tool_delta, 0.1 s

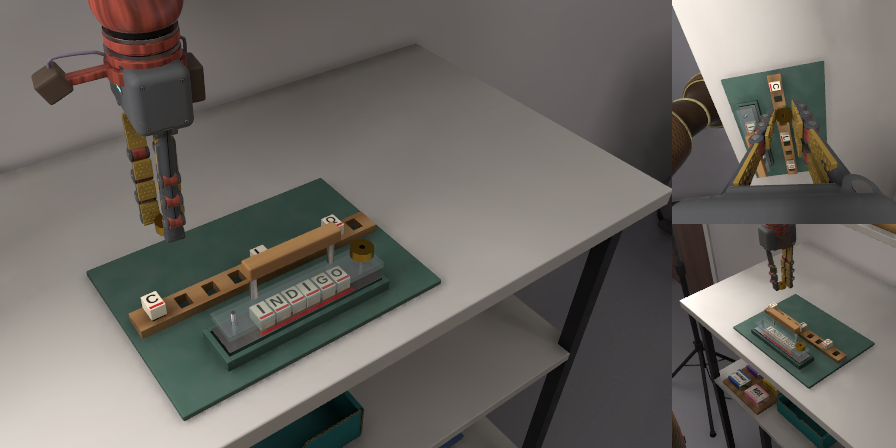R -158 461 570, -1 100 1, -48 -1 88, 26. Camera 597, 2 64 77, 100 -3 0

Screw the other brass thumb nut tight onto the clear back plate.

R491472498501499450497
